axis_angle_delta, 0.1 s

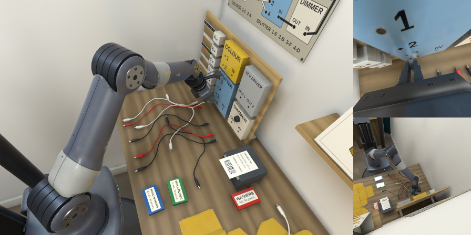R 647 307 82, 55 0 -84, 1 -100 0, 11. Base. Camera 267 -258 719, 24 61 -76, 94 -33 2

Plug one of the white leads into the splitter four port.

position: 1.1 0.0 -0.1; rotation: 0.15 -0.98 0.17 0.5; gripper: 0.0
base: 0.0 0.0 0.0
